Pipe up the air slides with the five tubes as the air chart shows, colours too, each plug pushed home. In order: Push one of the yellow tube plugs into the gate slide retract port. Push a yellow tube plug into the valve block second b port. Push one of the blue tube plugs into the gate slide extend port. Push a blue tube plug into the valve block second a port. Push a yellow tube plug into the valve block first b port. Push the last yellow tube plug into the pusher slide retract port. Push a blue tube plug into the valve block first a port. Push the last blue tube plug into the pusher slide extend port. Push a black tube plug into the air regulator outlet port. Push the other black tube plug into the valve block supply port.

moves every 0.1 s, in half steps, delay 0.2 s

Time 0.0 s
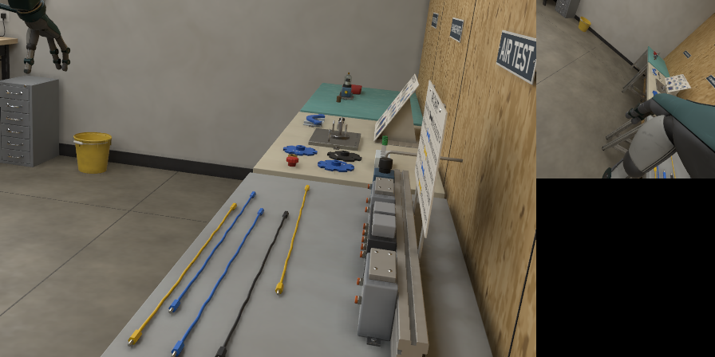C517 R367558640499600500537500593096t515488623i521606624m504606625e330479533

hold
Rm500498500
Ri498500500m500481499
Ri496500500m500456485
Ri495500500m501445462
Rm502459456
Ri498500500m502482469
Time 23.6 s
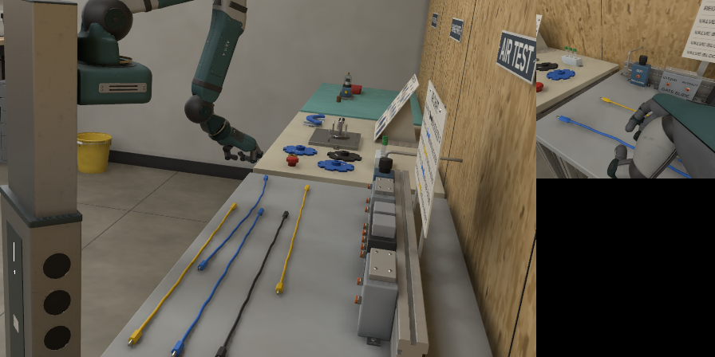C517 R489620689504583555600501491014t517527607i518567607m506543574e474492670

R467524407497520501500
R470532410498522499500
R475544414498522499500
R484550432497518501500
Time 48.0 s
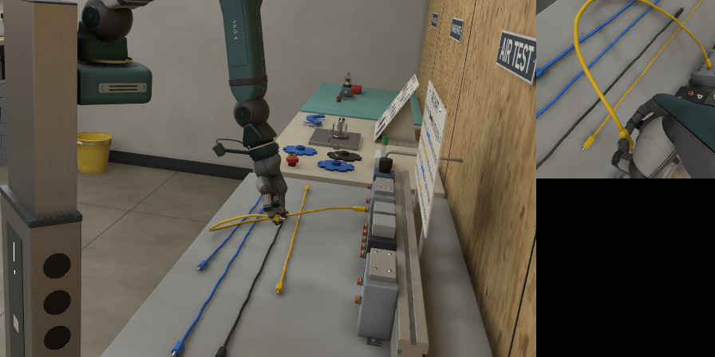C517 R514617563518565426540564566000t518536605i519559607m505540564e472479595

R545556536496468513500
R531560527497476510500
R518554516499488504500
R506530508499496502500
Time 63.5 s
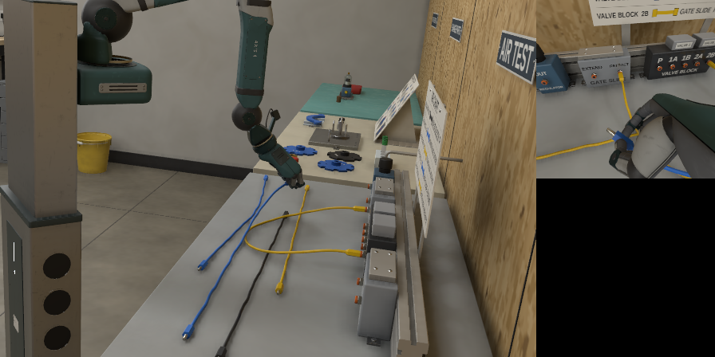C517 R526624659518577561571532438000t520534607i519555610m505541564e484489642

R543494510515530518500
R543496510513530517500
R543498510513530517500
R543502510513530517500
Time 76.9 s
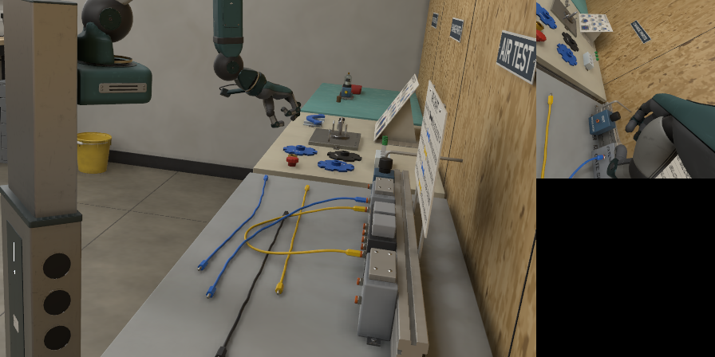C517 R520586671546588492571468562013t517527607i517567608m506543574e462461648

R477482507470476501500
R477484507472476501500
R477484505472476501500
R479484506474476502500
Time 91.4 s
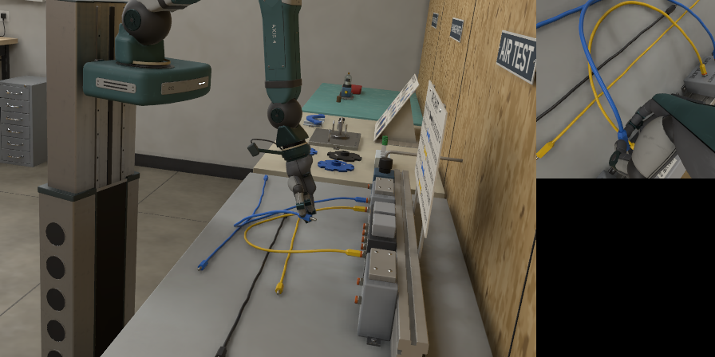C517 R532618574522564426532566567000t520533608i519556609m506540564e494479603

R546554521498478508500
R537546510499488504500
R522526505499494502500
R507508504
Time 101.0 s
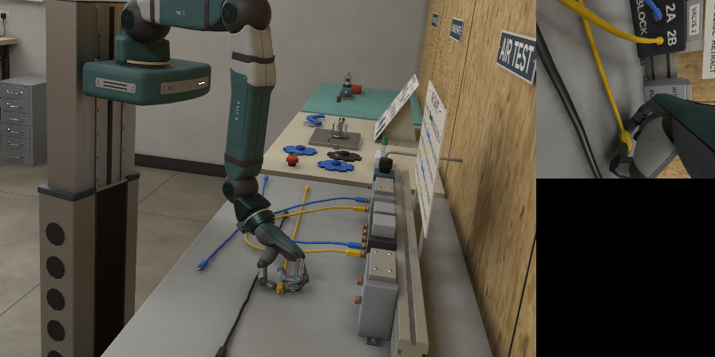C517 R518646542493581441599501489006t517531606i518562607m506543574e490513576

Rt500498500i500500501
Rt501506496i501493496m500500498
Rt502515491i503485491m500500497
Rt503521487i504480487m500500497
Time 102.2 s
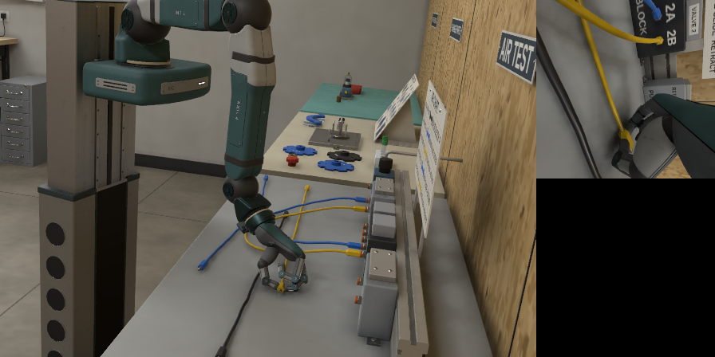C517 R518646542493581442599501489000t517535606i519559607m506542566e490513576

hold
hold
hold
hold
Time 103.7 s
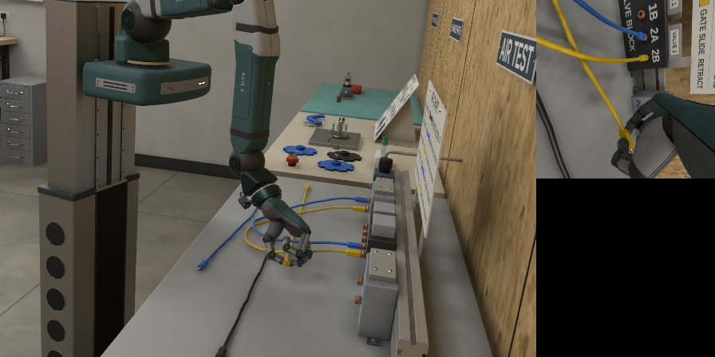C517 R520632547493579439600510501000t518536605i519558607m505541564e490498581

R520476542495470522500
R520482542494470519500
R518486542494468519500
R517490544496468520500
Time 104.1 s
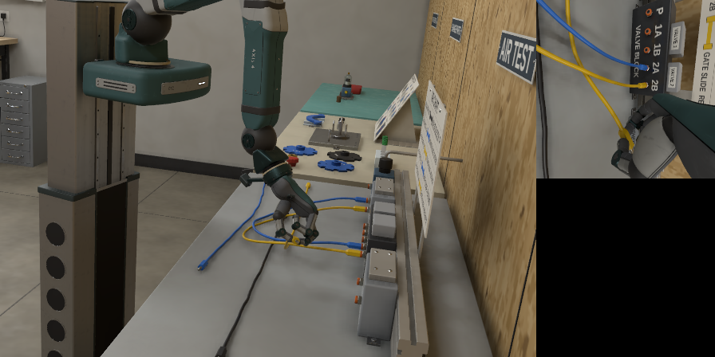C517 R524624556495575434594526522000t518536605i519558607m505541564e491488589

R518492542496468520500
R518496542494468517500
R520496542494468517500
R517498544496468518500
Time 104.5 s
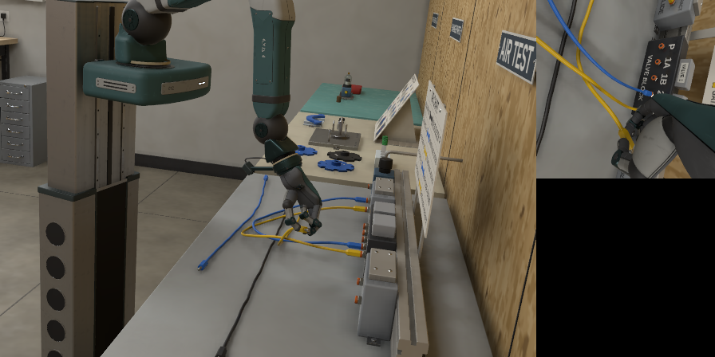C517 R528622565500572430581541542000t518536605i519558607m505541564e493484595

R517500544496468518500
R517502544494468517500
R518504542495468515500
R516506541495468515500
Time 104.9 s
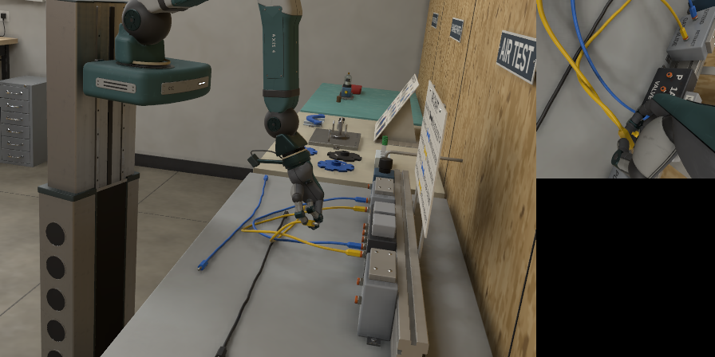C517 R532621573508569428563552558000t518536605i519558607m505541564e495482602

R516506541495466515500
R518508542497466516500
R521512540497466516500
R526522538497466516500
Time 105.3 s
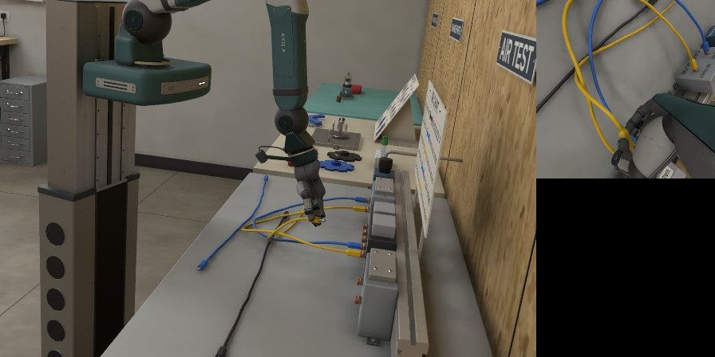C517 R536622582518568429541561568000t518536605i519558607m505541564e498482607

R531532535498468514500
R534540524498478508500
R531542514499486504500
R519528506
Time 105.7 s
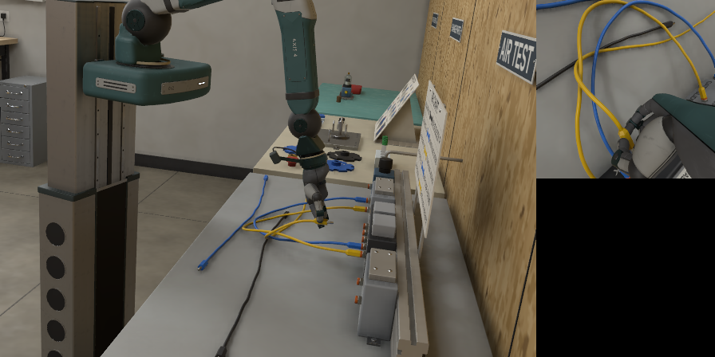C517 R542627590528568432515566573000t518536605i519558607m505541564e502487612

hold
hold
hold
hold
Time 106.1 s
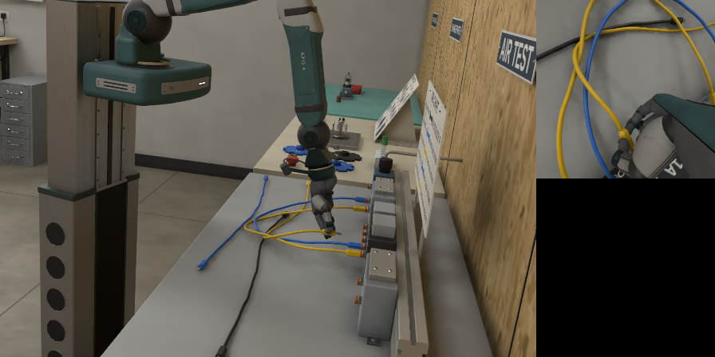C517 R547633591531568434509567573000t518536605i519558607m505541564e505493613

hold
hold
hold
hold
hold
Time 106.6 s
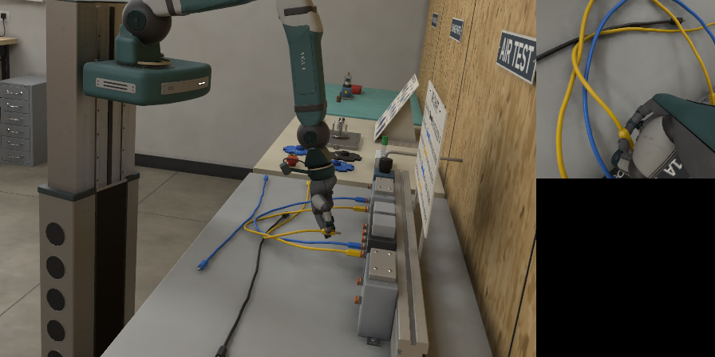C517 R547633592531568434509567573000t518536605i519558607m505541564e505493613

R500500500
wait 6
R516504497503500505500
R533508494503502509500
R540508492
R538504493501500503500
R529500495
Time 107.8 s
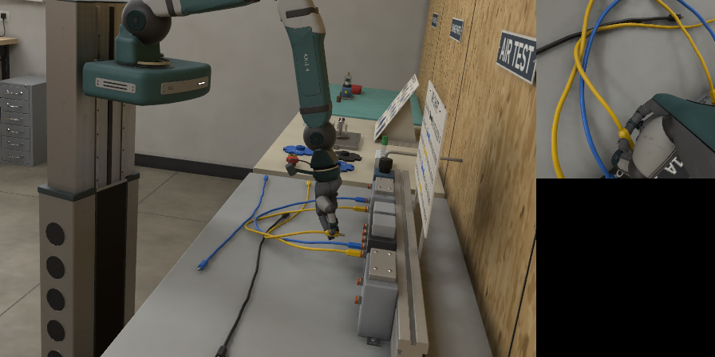C517 R550634591528570434508567574000t519536605i519558607m505541564e506495613

R520498498
R513500498
R511500497
R511500497
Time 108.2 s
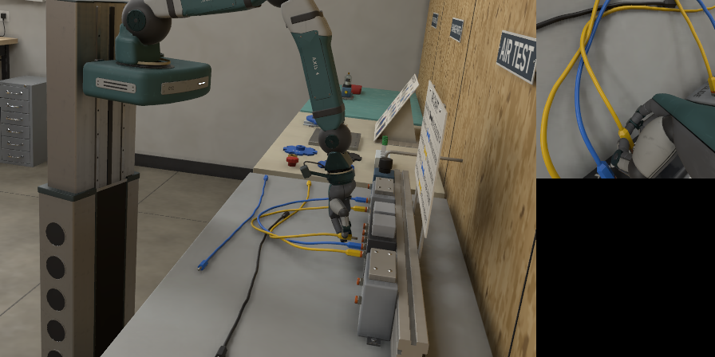C517 R556634590527571435507566575000t519536605i519558607m505541564e507498613

R509500499
R506500500
hold
hold
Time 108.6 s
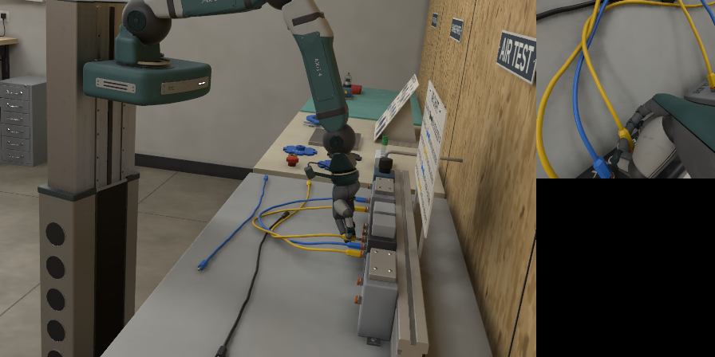C517 R559635590527571435507566575000t519536605i519558607m505541564e508499613

hold
R506498496
R513498494
R517496493
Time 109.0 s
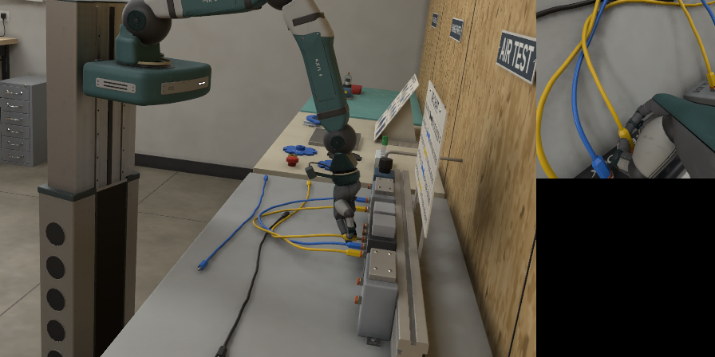C517 R559635590527571435507566575000t519536605i519558607m505541564e508499613

R521496492
R523496493
R525496493
R523496493
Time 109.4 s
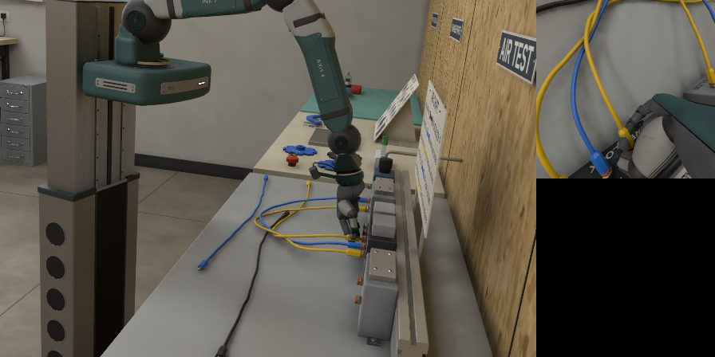C517 R561634589527571435506566575000t519537605i519559607m505541564e508500613

hold
hold
R505496497
R497498501
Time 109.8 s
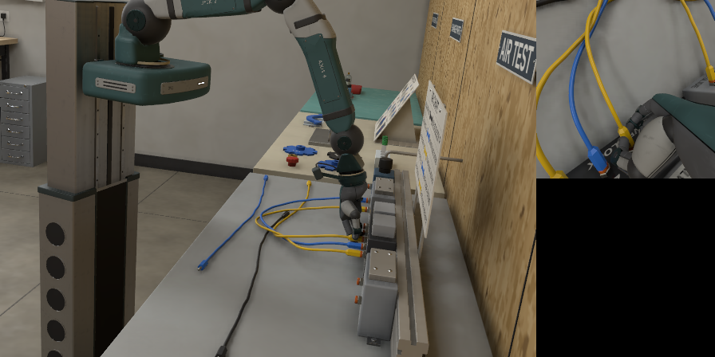C517 R562634589527571435506566575000t520537604i519559607m505541564e508501613

R496498501
R494498500
hold
hold
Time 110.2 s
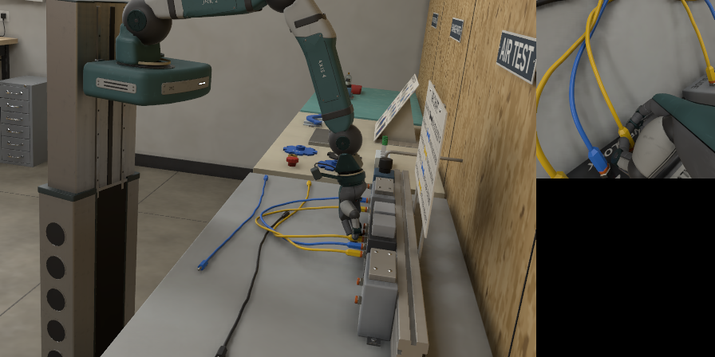C517 R562634589528570435507566574000t519537605i519559608m505541564e508500613

R497498501t501514491i502484490
R499498502t500505497i501494497
Rt500499500i499501500
R500500500t500497500i499503500
Rt500495500i499504499
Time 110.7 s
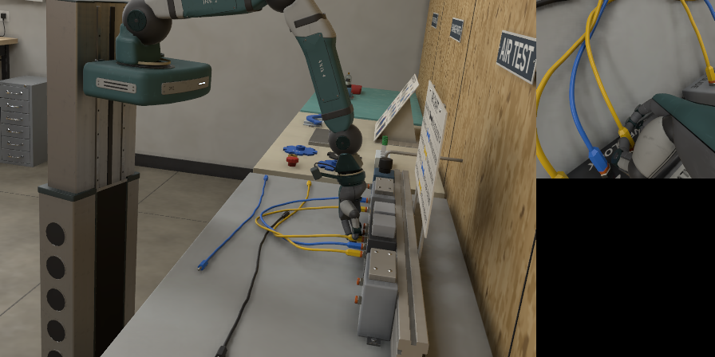C517 R562634589527571435507566575000t519537605i520559608m505541564e508500613

Rt499491501i499507500m500501505
Ri499507500m501501506
Rt499496501i499504500m501501506
R499498502i499500500m500502505
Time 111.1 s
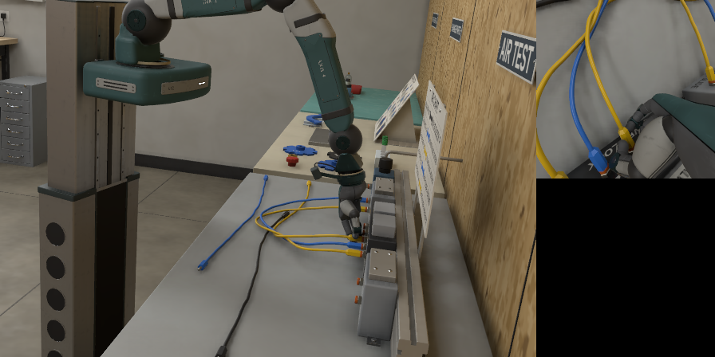C517 R562634589527571435507566575006t519531605i518564608m505541565e508500613

R493488508m500502504
R488476517501502496500
R481466532501506490500m500501502
R477462545502510482500
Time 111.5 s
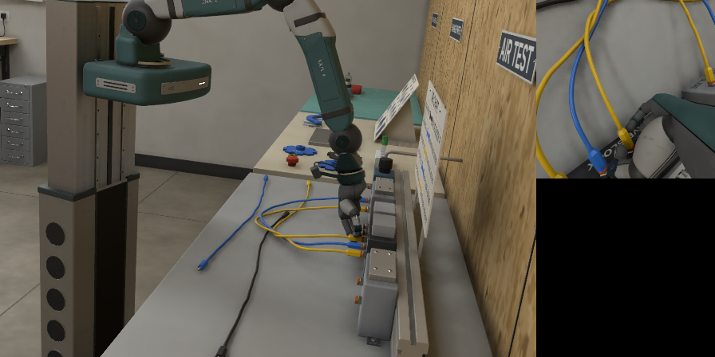C517 R562633589527571435507566575013t518527606i517567608m506543572e508499614

R476466555504514476500
R478474560507518473500
R482482561509520471500
R484486562512518470500
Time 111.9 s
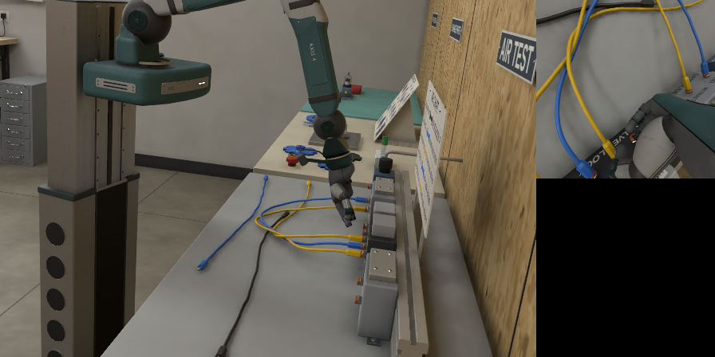C517 R557626598531568434520563575013t518527606i517567608m506544574e505489619

R485488560516518471500
R485492560517518472500
R487494561521518475500
R487494561523516476500
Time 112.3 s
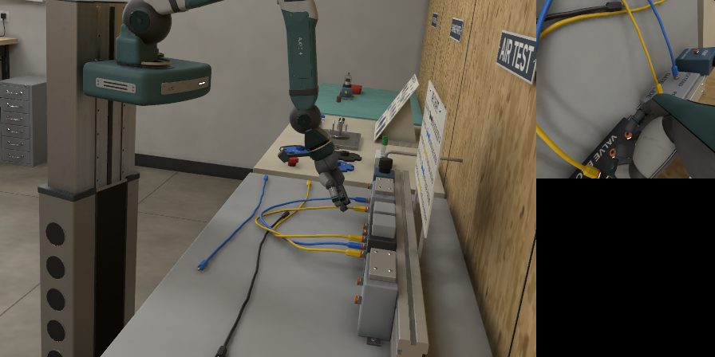C517 R554622611536567435544550575013t518527606i517567608m506544574e505485626

R487496561524516478500
R487496561526516479500
R487496561528514480500
R486496563531514483500
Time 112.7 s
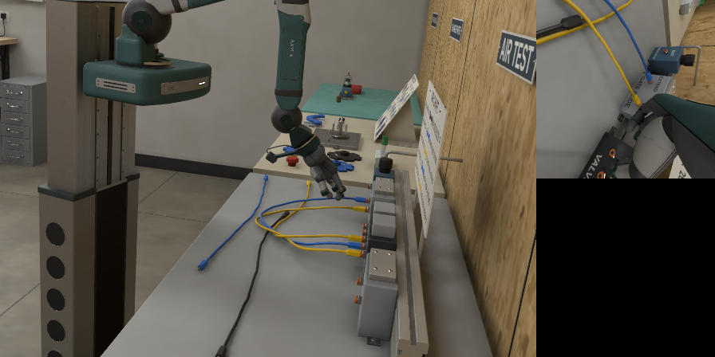C517 R551621624540570441561528574013t518527606i517567608m506544574e506486633

R485496565532512485500
R486498563532512487500
R486498563533510490500
R488498563534510492500
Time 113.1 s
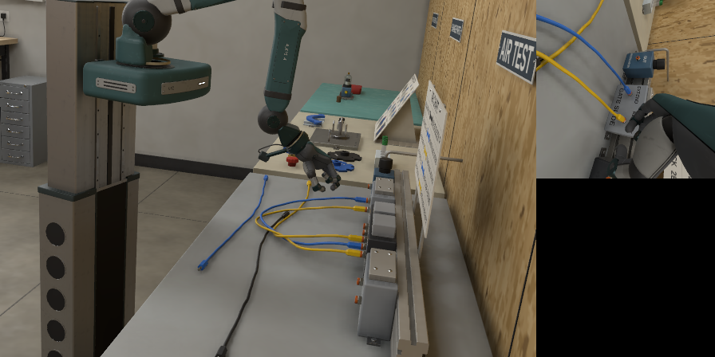C517 R548620638544576453571502571013t518527606i517567608m506544574e507488640

R486500563535510495500
R484500562535510495500
R486500563537508497500
R486500563536508499500
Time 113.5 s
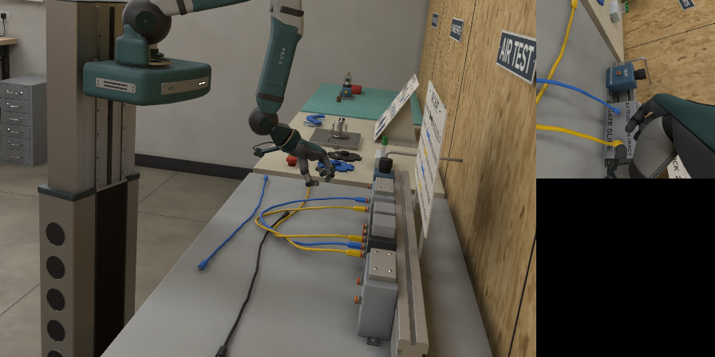C517 R545620652546583470576481562013t518527606i517567608m506544574e507491648

R488502563535508501500
R488502563537508503500
R486504563536508505500
R486506563535506507500
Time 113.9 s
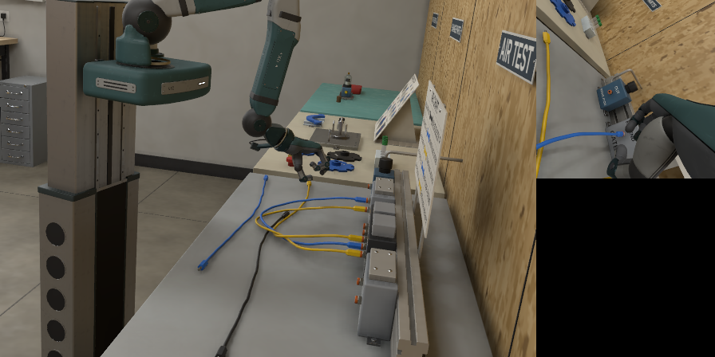C517 R543620666545589490579465550013t518527606i517567608m506544574e507495656

R488506563534506511500
R488506563534506513500
R487508561533506515500
R488510561532508517500
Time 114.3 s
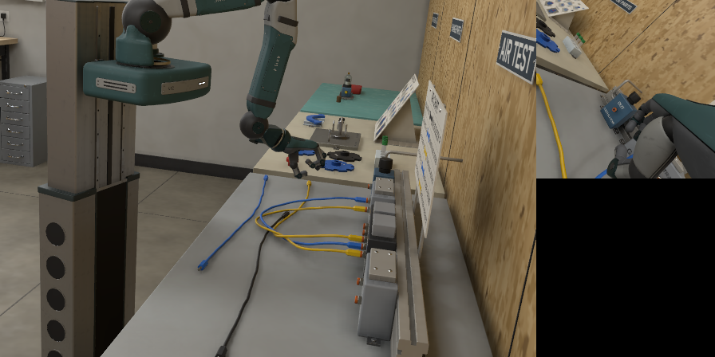C517 R540622680540591512584459535013t518527606i517567608m506544574e505497663

R488510561532508519500
R488512563531508521500
R488514563528508524500
R490516564526508525500
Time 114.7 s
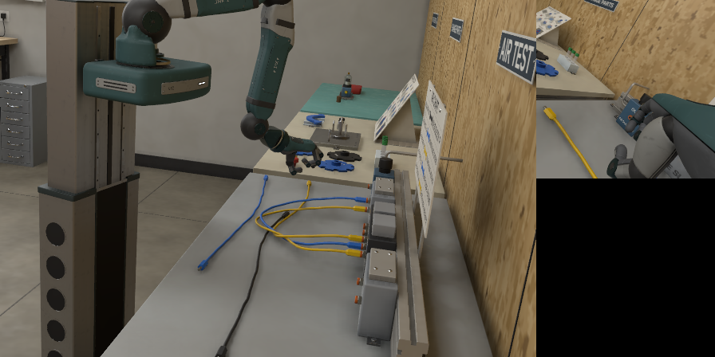C517 R537624694530590532591463520013t518527606i517567608m506544574e503500671

R490518562523508526500
R492522563520510528500
R495526566519510531500
R499532567515512530500
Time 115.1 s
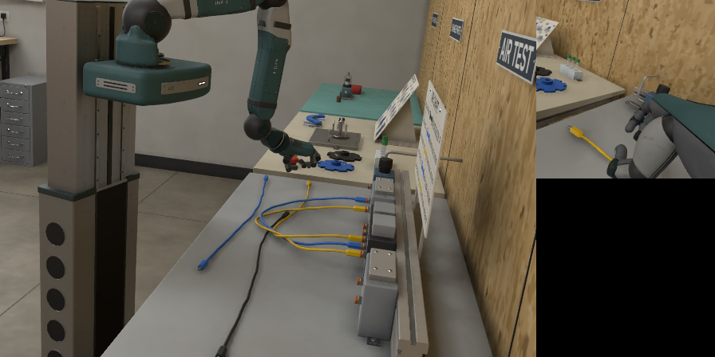C517 R535627708516586548597477508013t518527606i517567608m506544574e500502678

R504534558512508523500
R509532545506506515500
R507520523503502509500
hold
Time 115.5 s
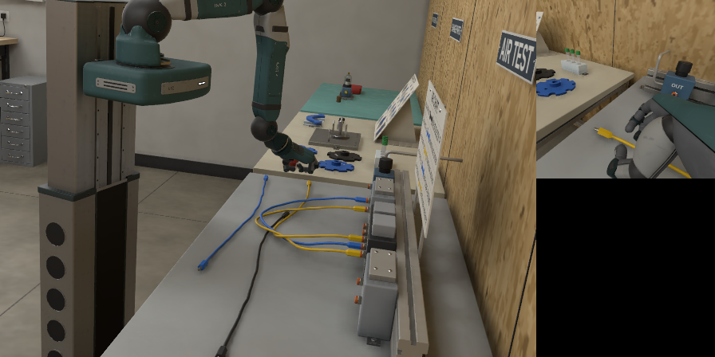C517 R534634722503582558600498499013t518527606i517567608m506544574e497506684

R501498498500500500500
hold
R504502501
R520510517t500503499i501496498m500500499
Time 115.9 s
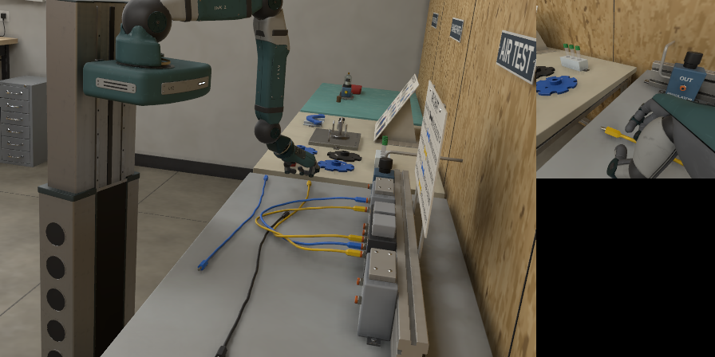C517 R535636725500581559600502497013t518527606i517567608m506544574e496508685

R534520532t500501500i500499499m500500501
R537536535503500499500t500504499i501496498m500500499
R532548529t500508498i501493498m500500497
R520542515t501510497i502491497
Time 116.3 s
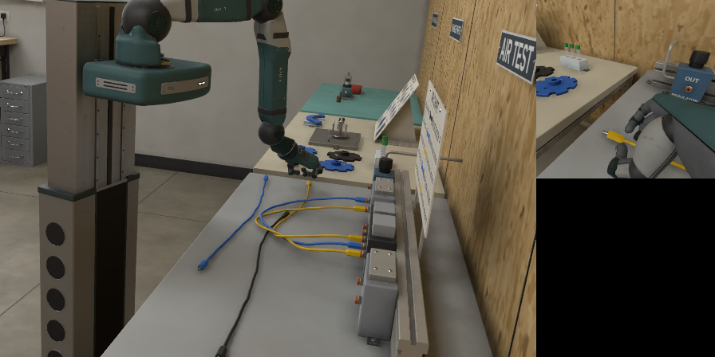C517 R539639729500581559600502497011t518528606i518565607m506544574e497511686

R507528504t500498501i499502502m500500502
R501514498i499506503m500500502
R501512498t499494503i498507503m500500502
Rt499497501i499503501m500500502
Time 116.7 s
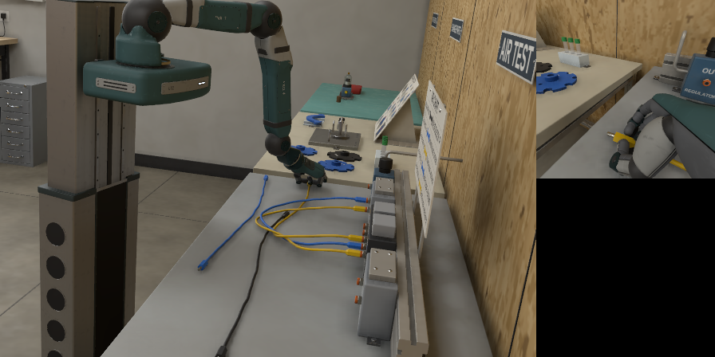C517 R543646733501580560600501497003t519533604i519560605m506543572e497520687

hold
Rt500504500i500497501
Ri500496501
hold
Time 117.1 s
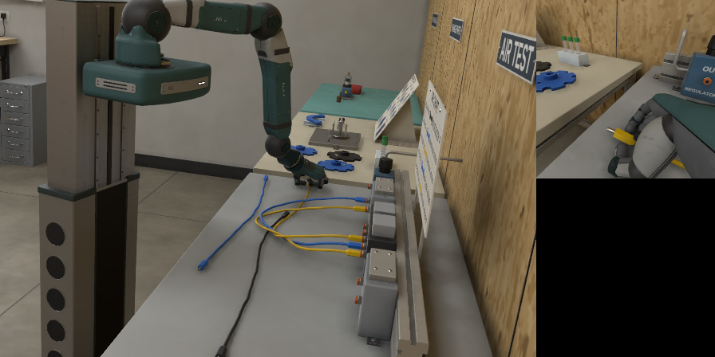C517 R544647733501580559600501497010t518529606i518564607m506543574e497521687

Rt500503500i501495500m500501500
Ri500500501
Rt500501500i500501500
Rt500506496i501492496m500500499
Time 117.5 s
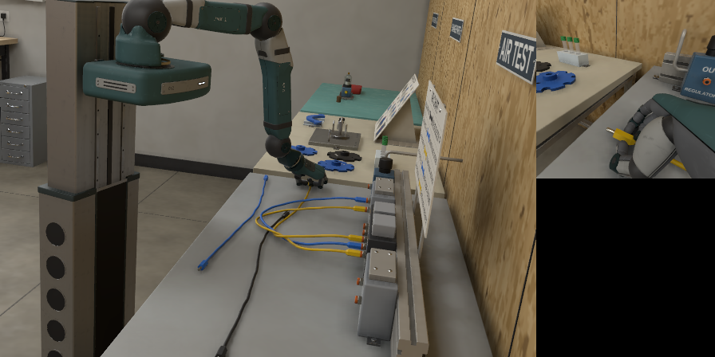C517 R544647733501580559600501497004t518533606i518561608m506543574e497521687

Rt501515492i503483491m500500497
Rt503521487i505478486m500500497
Rm500500497
Rt503521487i504481488m500500497
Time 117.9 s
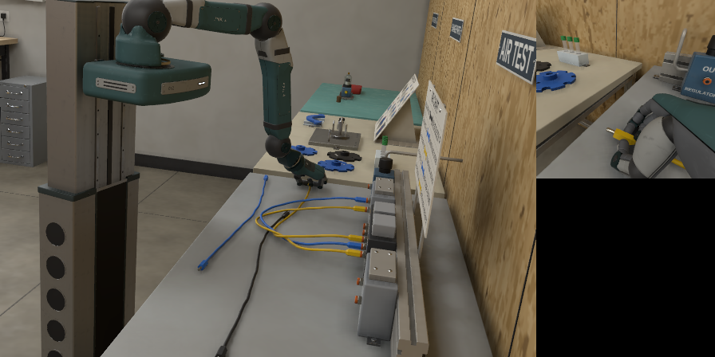C517 R544647733501580559600501497001t518535605i519559607m506544572e497521687

Rm500500497
Ri504480488m500500497
Rm500500497
hold
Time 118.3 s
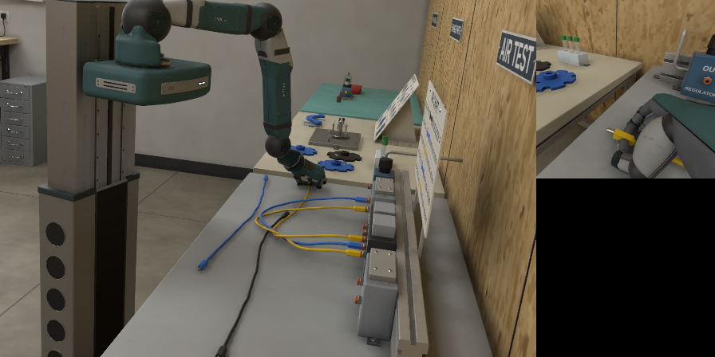C517 R544647733501580559600501497000t518536605i519558606m506544568e497521687

Ri504480487m500498498
Rm499496498
hold
hold
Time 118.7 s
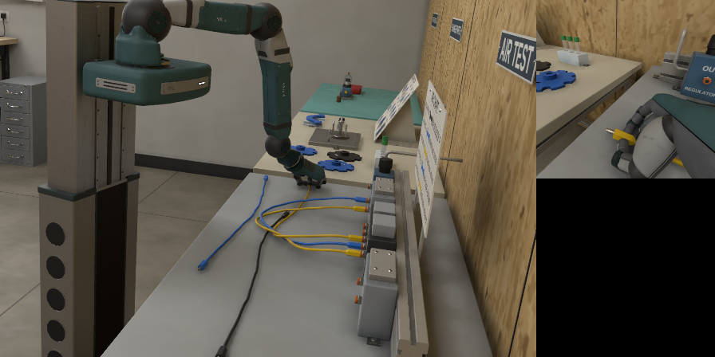C517 R544647733501580559600501497000t518536606i519557607m506543565e497521687

hold
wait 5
R498494499
R496482499
R490464497499500502500
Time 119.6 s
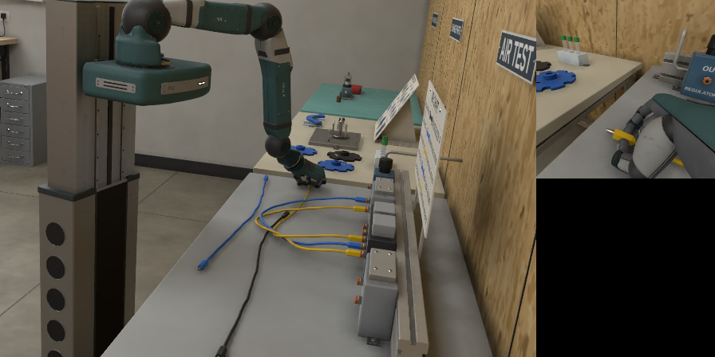C517 R544647733501580559600501497000t518536606i519557607m506540564e497521687

R481448494
R463430484496498505500
R449418475496498507500
R440416470495498509500
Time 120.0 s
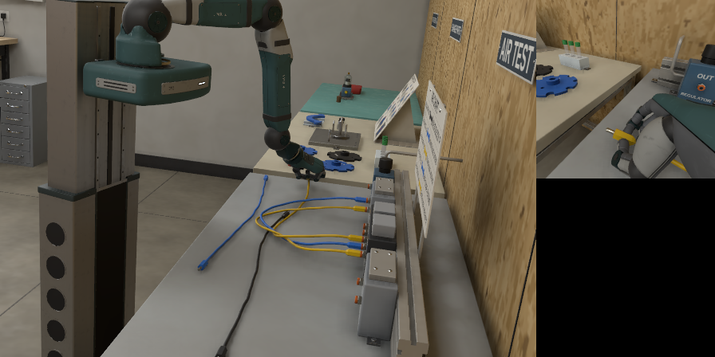C517 R541640732500581559600502497000t518536606i519557607m506540564e497514687

R435418466494500511500
R435420462494500513500
R438422459493502515500
R446420451493504515500
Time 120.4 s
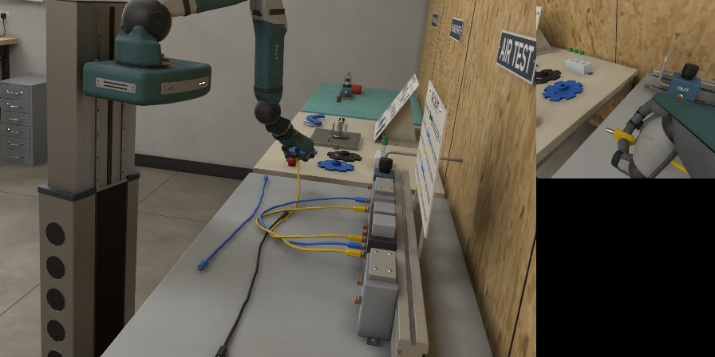C517 R530623725495582556600508498000t518536606i519557607m506540564e492492684

R460420443493508515500
R476424431493514517500
R494432420493520517500
R508444410493524515500
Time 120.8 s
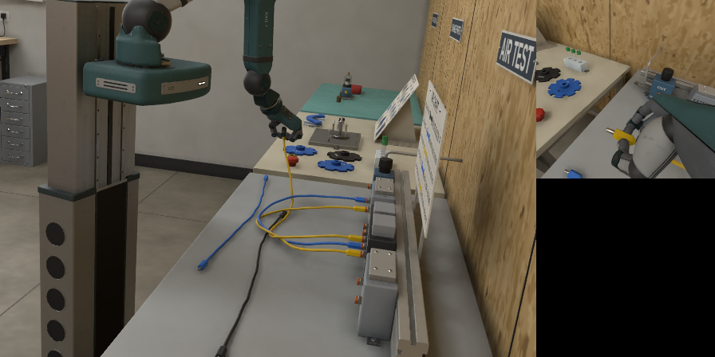C517 R518606714489584553598517493000t518536606i519557607m506540564e483472676

R519456403494528513500
R523466396497530510500
R524472392498532508500
R523478390498532508500
